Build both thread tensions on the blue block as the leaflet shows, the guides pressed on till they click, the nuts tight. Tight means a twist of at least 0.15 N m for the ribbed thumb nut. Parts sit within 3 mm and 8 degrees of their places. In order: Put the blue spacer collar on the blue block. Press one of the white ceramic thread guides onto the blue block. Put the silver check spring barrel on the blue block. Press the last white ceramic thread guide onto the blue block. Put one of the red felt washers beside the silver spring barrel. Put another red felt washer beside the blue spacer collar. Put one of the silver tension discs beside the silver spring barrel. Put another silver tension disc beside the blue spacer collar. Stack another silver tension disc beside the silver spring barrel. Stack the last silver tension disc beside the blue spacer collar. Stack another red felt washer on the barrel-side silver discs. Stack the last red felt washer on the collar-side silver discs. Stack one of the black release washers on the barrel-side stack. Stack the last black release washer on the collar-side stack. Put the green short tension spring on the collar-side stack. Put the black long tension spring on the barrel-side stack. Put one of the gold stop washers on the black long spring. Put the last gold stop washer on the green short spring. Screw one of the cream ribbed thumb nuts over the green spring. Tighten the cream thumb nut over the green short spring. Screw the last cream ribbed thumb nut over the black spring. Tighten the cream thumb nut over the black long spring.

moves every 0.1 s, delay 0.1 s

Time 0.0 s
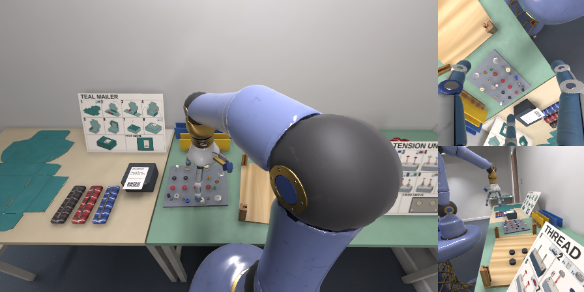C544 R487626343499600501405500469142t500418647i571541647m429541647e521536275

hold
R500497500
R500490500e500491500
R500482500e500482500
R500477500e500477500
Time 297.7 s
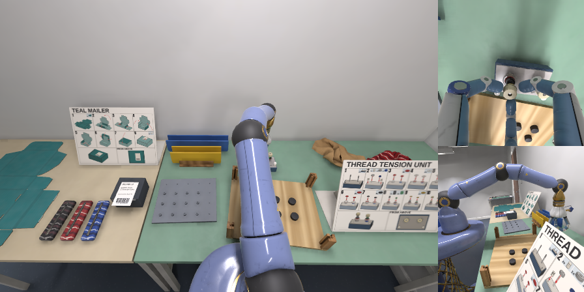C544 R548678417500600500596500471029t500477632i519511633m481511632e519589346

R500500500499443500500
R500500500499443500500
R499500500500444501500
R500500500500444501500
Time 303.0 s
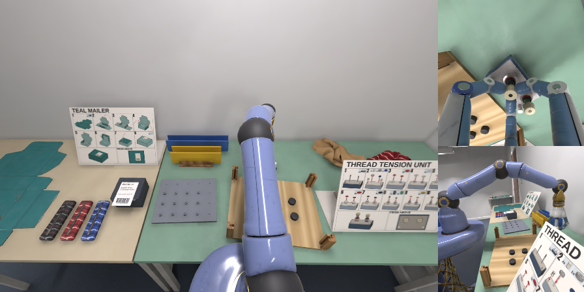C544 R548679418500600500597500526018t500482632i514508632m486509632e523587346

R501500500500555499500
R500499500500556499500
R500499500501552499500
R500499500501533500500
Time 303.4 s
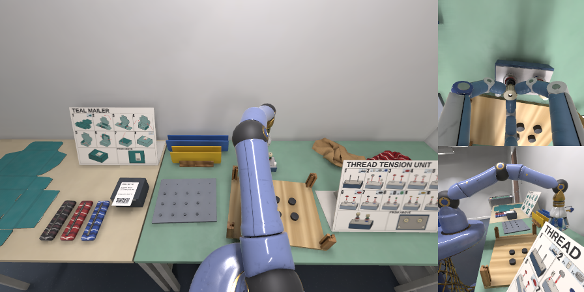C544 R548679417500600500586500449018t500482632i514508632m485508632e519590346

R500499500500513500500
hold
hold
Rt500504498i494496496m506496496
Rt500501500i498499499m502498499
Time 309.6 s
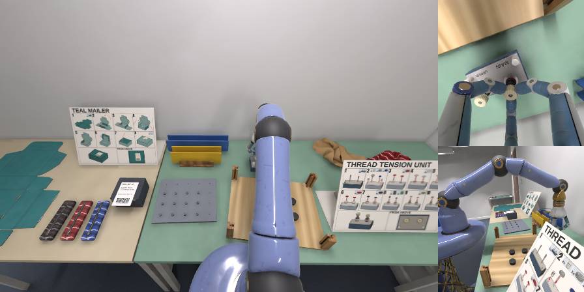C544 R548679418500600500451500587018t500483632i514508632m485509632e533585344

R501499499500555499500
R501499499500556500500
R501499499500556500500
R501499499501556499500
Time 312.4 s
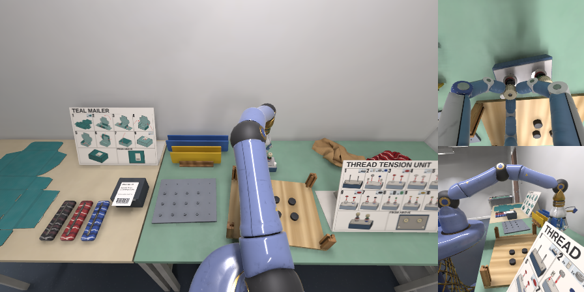C544 R548679418500600500574500433023t500480633i515509632m483509633e518590347

Rt500497500i503501500m497502499
Ri503502500
Ri503501500
Ri502501500
R500500499500488500500
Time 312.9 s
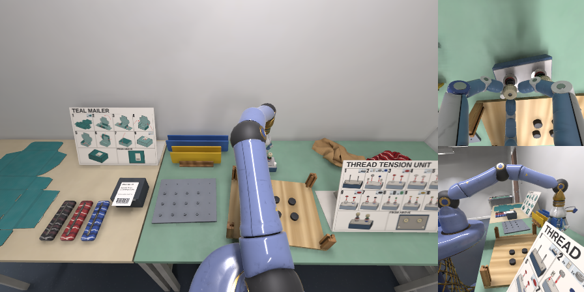C544 R548679418500600500574500433029t500477632i518511632m480511632e518590347

R500500499500466500500
R500500500500451500500e505497499
R500500500499445500500
R500499500499444500500
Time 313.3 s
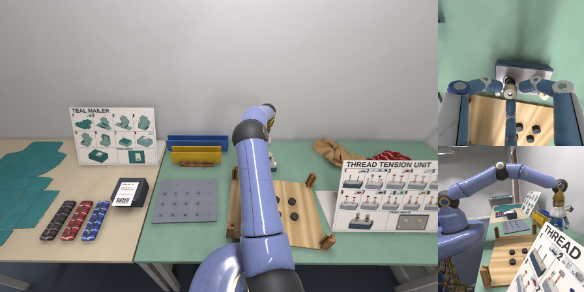C544 R548679417500600500595500468030t500477633i520511632m480511632e519589346

R500499500500444501500
R500500500500445501500
R500500500499445501500
R500499500499445500500
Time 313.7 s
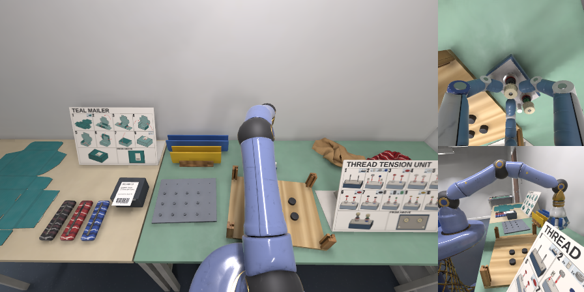C544 R548678417500600501593500537030t500477633i520511632m480511632e523587345

R500499500499445500500
R500500499499444501500
R500500500499444501500
R500500500500445501500
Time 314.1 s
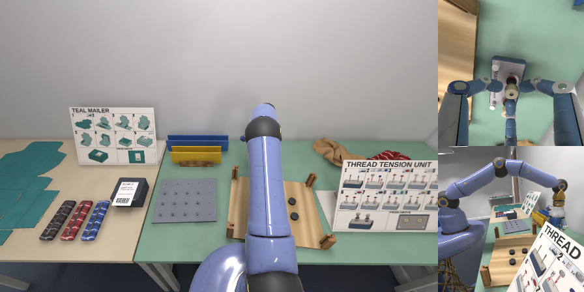C544 R548678417501600500538500593030t500477633i520511632m480511632e528585345

R500499500500445501500
R499499500500445501500
R499500500499444500500
R500500499499444500500
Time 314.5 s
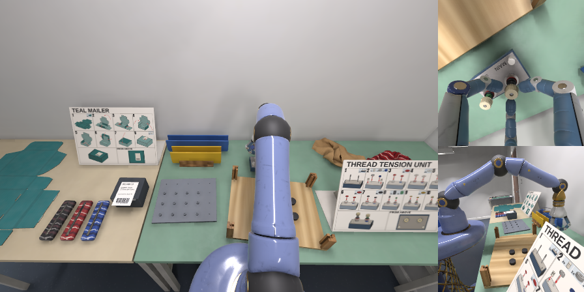C544 R548678418500600500450500587030t500477633i520511632m480511632e533584344

R500500500499445501500e508501499
R500500500500445501500
R500500500500445501500
R500499500500444500500
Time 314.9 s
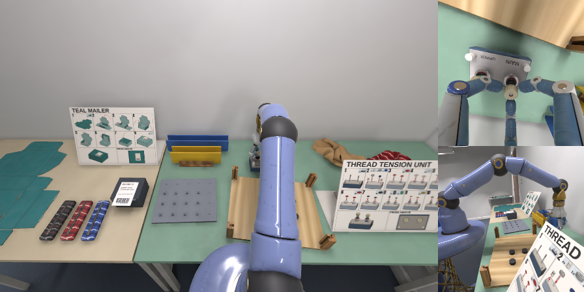C544 R548678417500600500403500524030t500477633i520511632m480511632e537585343

R500500500500444500500
R499500500500445501500
R500500499499445501500
R500499500500457500500
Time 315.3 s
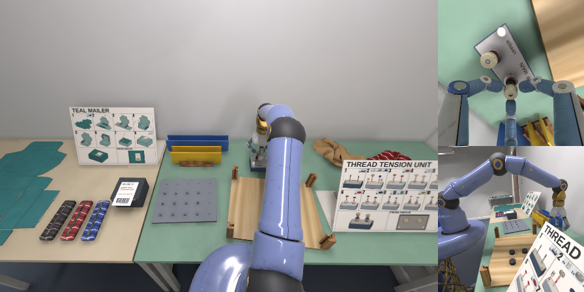C544 R548678417500600500416500446030t500477633i520511632m480511632e542585343

R500500500500478500500
R500500500
hold
hold
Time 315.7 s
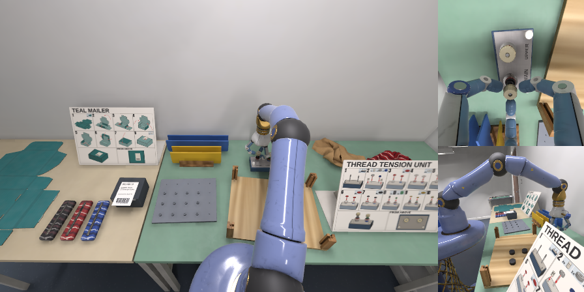C544 R548678417500600500443500418030t500477633i520511632m480511632e544585342

hold
Rt500503500i498499500m502499500
Rt500506500i496498500m504498500
hold
Rt500504500i496498500m504498500
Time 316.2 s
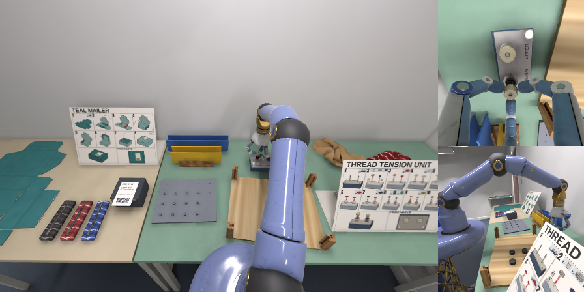C544 R548678417500600500443500418026t500480633i518511632m482510632e544585342

Rt500498500i496498501m504498501
Ri501500500m501499500
Rt500502498i497498498m502499498
Rt500506497i494496495m506497495
R500500500500503500500
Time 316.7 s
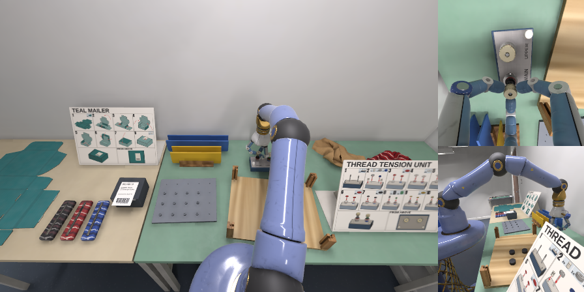C544 R548678417500600500443500418021t500480632i516509633m485508632e544585342

R500500500500522500500m505497497
R500500500501543500500i495497497
R500500500501553499500i494497497
R500500500500555499500t500505498i493497496m506496497
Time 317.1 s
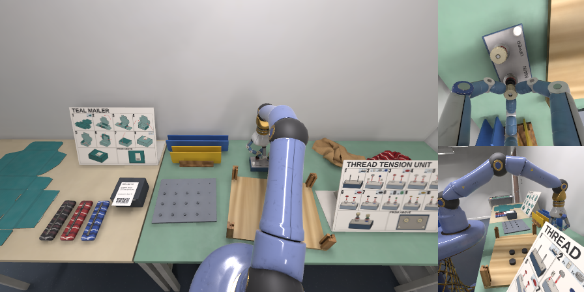C544 R548679417500600500421500439019t500482632i515508632m486509631e542585342

R500500500500556500500t500505497i492496495m507495496
R500500500500556500500
R501500499500556499500t500505497m507495495
R501500499500556499500
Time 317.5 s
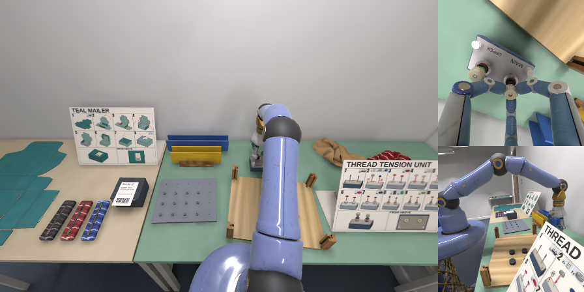C544 R548679418500600500401500515018t500482632i515508632m486509632e538584343

R501500499500555499500
R501500499500555500500
R501500499500556500500
R501499499500556499500
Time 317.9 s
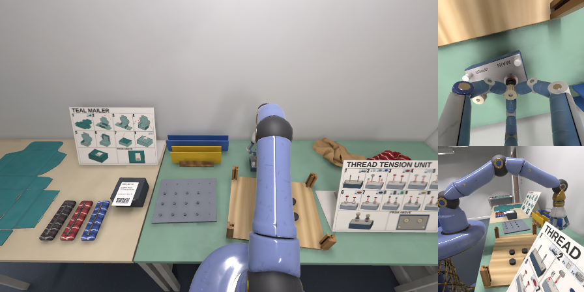C544 R548679418500600500435500576018t500483632i515509632m486509632e533585344

R501499499500555499500
R501499499501555499500
R501499499501556499500
R501499499501556500500
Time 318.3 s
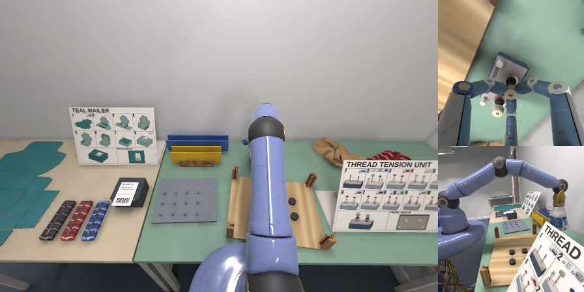C544 R548679418500600500519500598018t500483632i515509632m486509632e529586345

R501499499501555500500
R501499499500555499500t500505497i491497495e486505502
R500499499500556499500
R500499499501556499500
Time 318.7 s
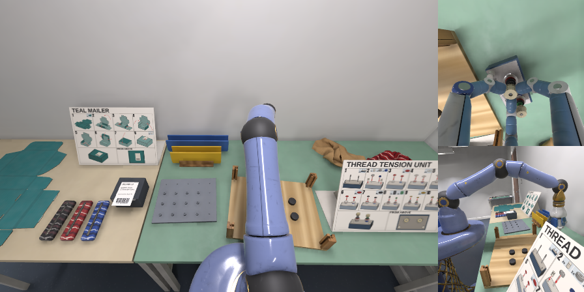C544 R548679418500600500584500554018t500483632i515508632m486509631e524587345

R501499499501555500500
R501499499501555500500
R500499500500556499500
R500499500500552499500
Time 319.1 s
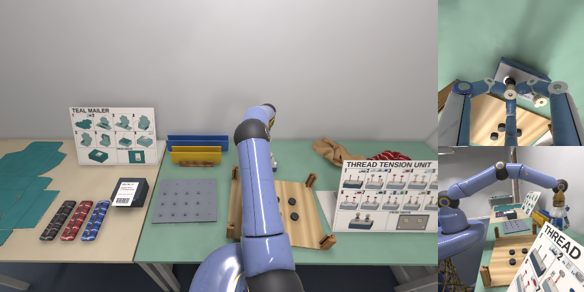C544 R548679417500600500597500477018t500482632i514509632m486508632e520589346

R500499500500533500500
R500499500501513500500
Rt500505497i494497496m505496496
Rt500504498i495498497m504497497
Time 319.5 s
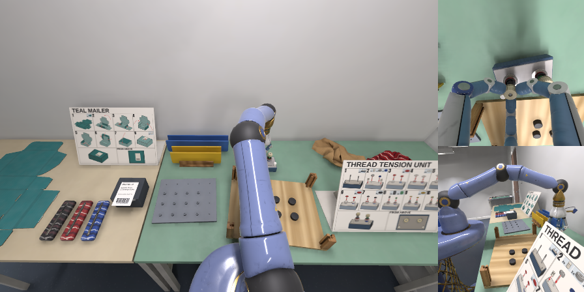C544 R548679417500600500574500433018t500482632i514509632m485508632e517590347

Rt500503499i496498498m503497498
Rt500501499i499499499m501499499
Rt500499500i501500500m500500499
Rt500499500i501501500m499500500
Rt500498500i501501500m499501500
Rt500498500i502501500m498501500
Rt500497500m498501500
Rt500498500i502501500m498501500
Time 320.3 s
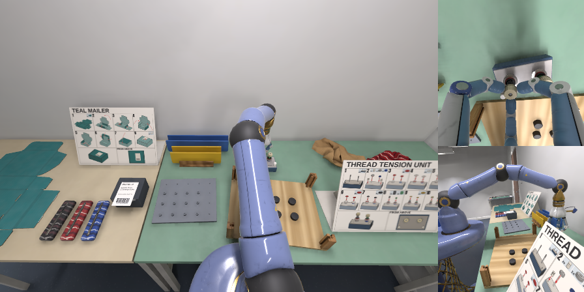C544 R548679418500600501574500433023t500480632i516510632m483510632e517590346

Ri502501500
hold
R500500499499496500500m499501500
R500500499499478500500i501500500
R500500500500457500500
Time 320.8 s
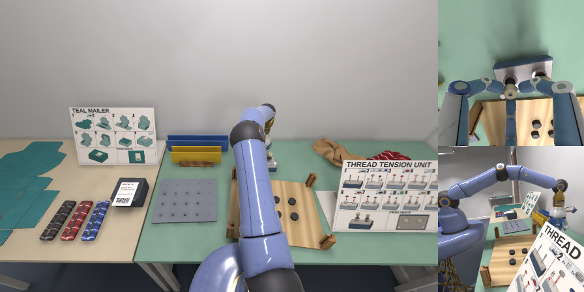C544 R548679417500600500578500437028t500478632i519511632m481511632e518590347

R500499500500447501500
R500500500499445501500
R500500500499444500500
R500500500500444500500
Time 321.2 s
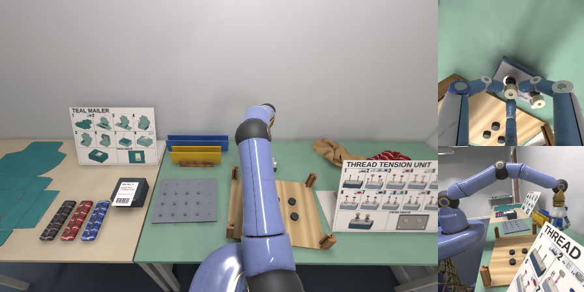C544 R548679417500600500600500507029t500478632i519511632m481511632e521588346

R500499500500445501500e507497499
R500499500499445501500
R500500500499444501500
R500500500500444501500
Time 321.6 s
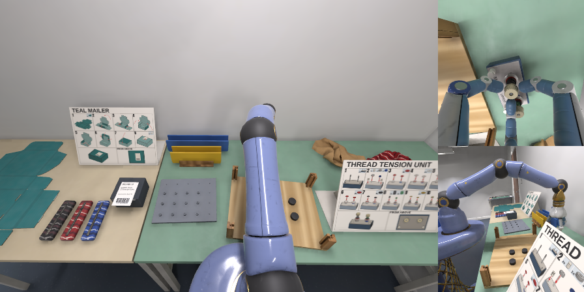C544 R548679417500600500563500577029t500478632i519511632m481511632e524587345

R501500500500445500500
R500500500499445500500
R499499500499444501500
R500499499499444501500
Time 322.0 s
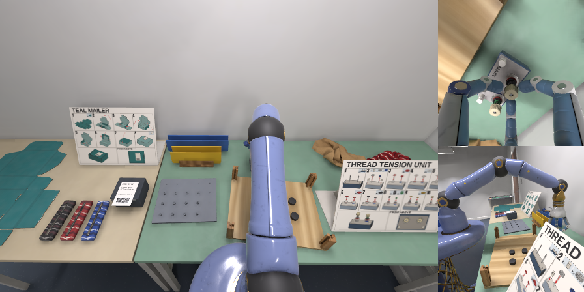C544 R548679417500600500488500599029t500478632i519511632m481511632e529585345

R500499499500445501500
R499500500500445500500
R500500500500445500500
R500500500499444501500
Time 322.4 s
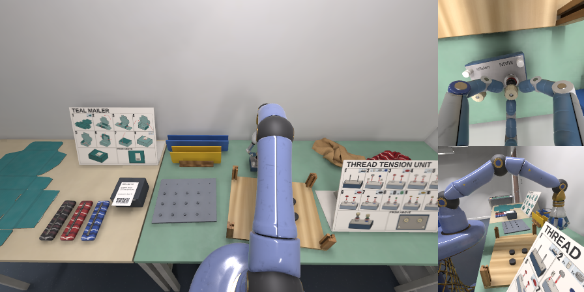C544 R548679417500600500420500560029t500478632i519511632m481511632e534584344

R500500500499444501500
R500500500500445500500
R500500500500445500500
R500499500500445501500
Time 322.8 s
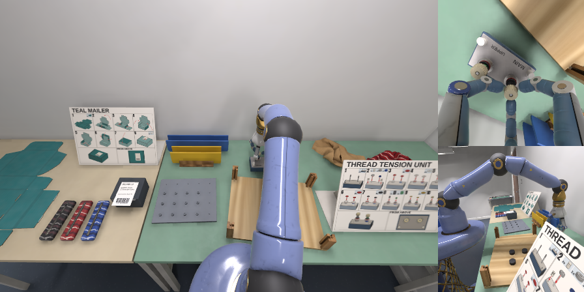C544 R548679417500600500401500484029t500478632i519511632m481511632e539585343

R500500500499445501500
R500499500500448500500
R499500500500467500500
R500500500500487500500
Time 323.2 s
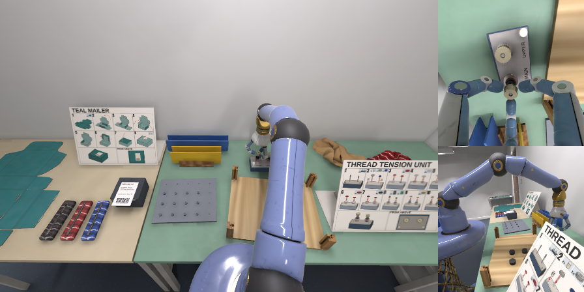C544 R548678417500600500434500425029t500478632i519511632m481511632e544585342

R500500500
hold
Rt500503500i498499500m502499500
Rt500505500i496498500m504498500
Ri496498500
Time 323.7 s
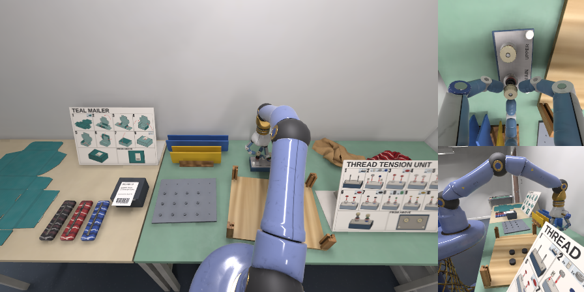C544 R548678417500600500443500418028t500478632i519511632m481511632e544585342

Rt500504500i496498500m504498500
Rt500498500i496497500m504497500
Rt500500499i499499499m501499499
Rt500503498i496497497m504498497
Rt500507497i492496495m507496495
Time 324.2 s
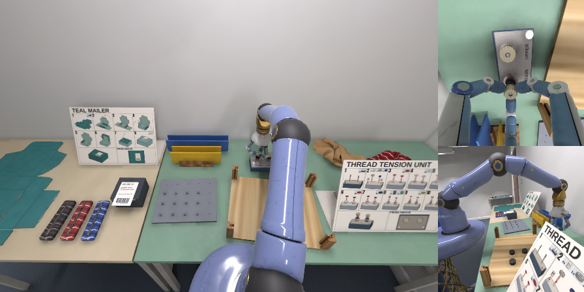C544 R548678417500600500443500418021t500481633i515509633m485509633e544585342

R500500500500504500500t500507497i491496494m508496495
R500500500500523500500
R500500500500543500500t500505497m507495495
R500500499501553500500i492496495
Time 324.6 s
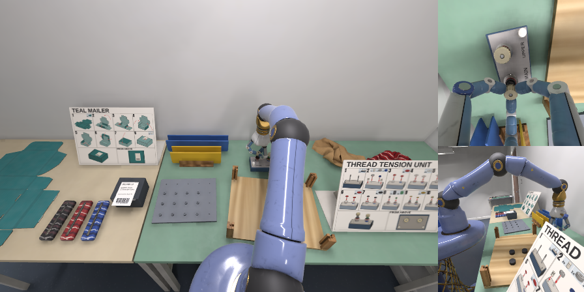C544 R548679417500600500427500432018t500483632i515508632m486509632e544585342

R500500500501555499500
R500500500500556499500
R500500500500556500500
R500500500500555500500e485500502
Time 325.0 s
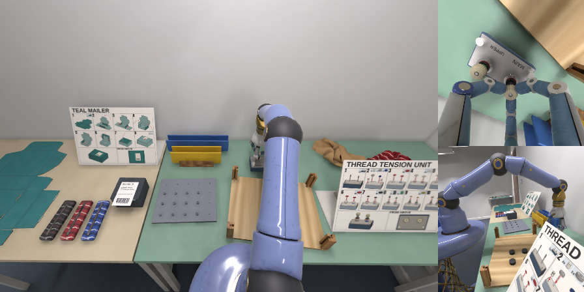C544 R548679417500600500400500505018t500483632i515508632m485509632e539584343

R500500500500555499500
R500500500500556499500
R501500500500556500500
R501500500500555500500
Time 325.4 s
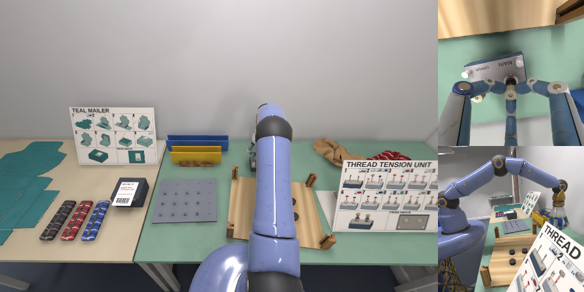C544 R548679418500600500435500576018t500483632i515508632m485509632e533585344

R501500500500555499500
R501500500501556499500
R501500499501556499500
R501499499500555499500
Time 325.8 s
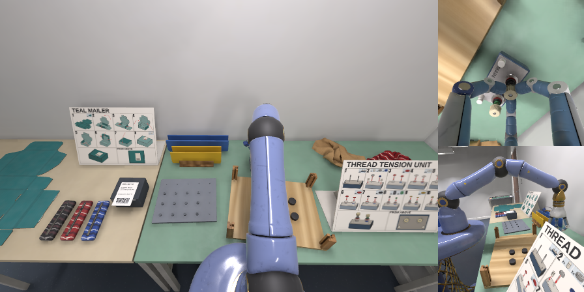C544 R548679418500600500510500600018t500483632i515508632m485509632e529586345

R501500499500555500500
R501500500501556500500
R501499499501556499500
R501499499500555499500
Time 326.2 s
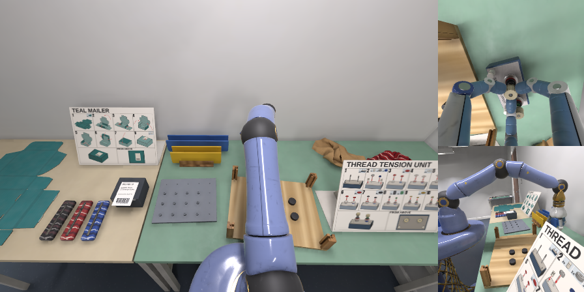C544 R548679418500600500579500562018t500483632i515508632m486509632e525587345

R501500499500555499500
R501499499501556499500
R501499499501556499500
R501499499501556500500
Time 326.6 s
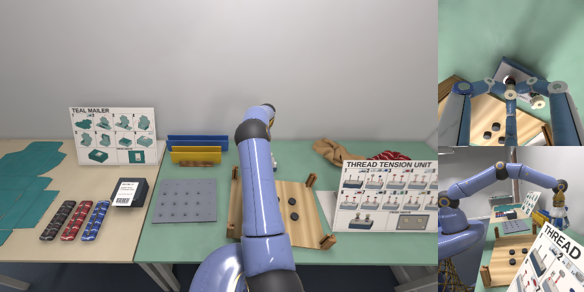C544 R548679418500600500599500486018t500482632i515508632m486509632e521589346

R501499500500552500500
R501499500500533500500
hold
R500499499500502499500
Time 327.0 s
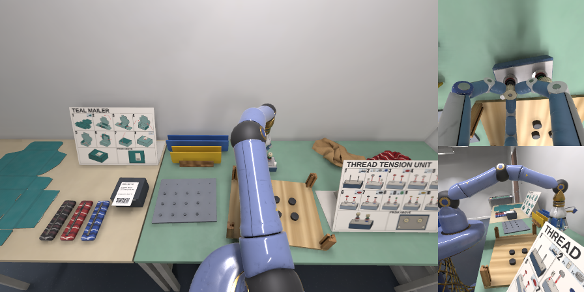C544 R548679418500600500575500434018t500482632i514508632m485508632e518590347

hold
Rt500505497i494498496m505495496
Rt500504498i495498497m504496497
Rt500501499i498499499m502499499
Rt500499500i501500500m500501500
Rt500499500i501501500m499501500
Rt500498500i501501500m498501500
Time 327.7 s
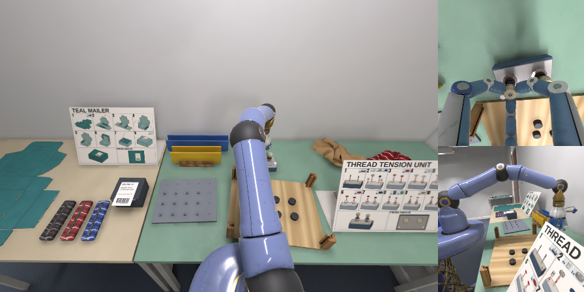C544 R548679417500600500574500433021t500480632i516508633m484509632e518590347

Rt500498500i502501500m498501500
Rt500497500i502502500m498501500
R500500500t500498500
Rt500499500i502502500m498501500
hold
R500500500500496500500
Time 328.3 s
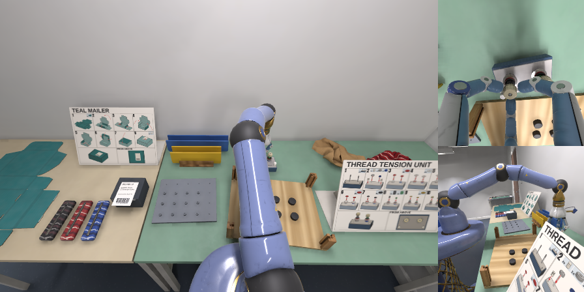C544 R548679417500600500574500433028t500477632i519511633m481510632e518590347

R500500500500477501500
R500500500500457501500
R500499500500447501500e506497500
R500499500499445500500
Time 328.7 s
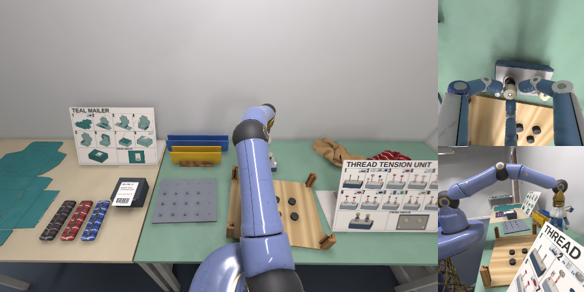C544 R548679417500600500591500459029t500477632i520511633m481511632e519589346

R500500500499444500500
R500500500500444501500
R500499500500445501500
R500500500499445500500
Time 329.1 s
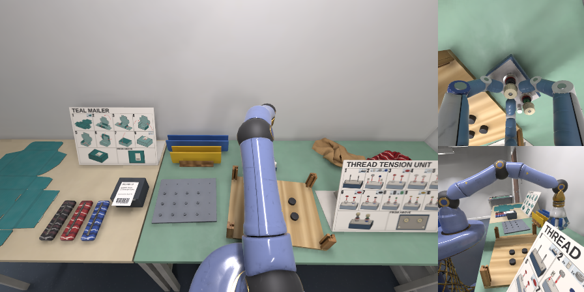C544 R548679417500600500593500537029t500477632i520511633m481511632e522588346

R500500500499444500500
R500500500499444501500
R500499500500445501500
R500500500500445501500
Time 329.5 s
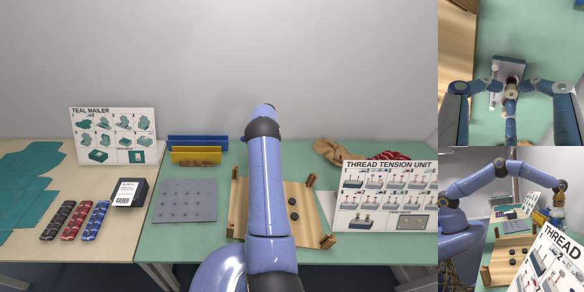C544 R548679418500600500528500596029t500477632i520511633m481511632e527586345

R499500500499445501500
R500500499499445500500
R500499500500444500500
R500499500500444501500
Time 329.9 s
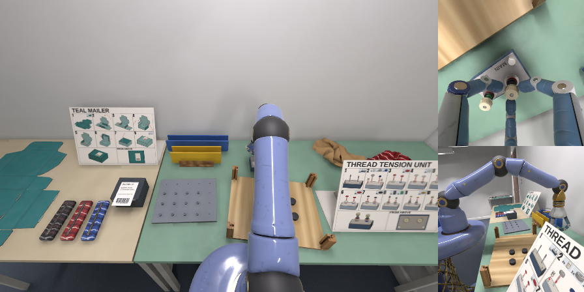C544 R548679417500600500450500587029t500477632i520511633m481511632e532585344

R500500500499445501500
R500500500499445500500
R499500500500444500500
R500499499500444501500
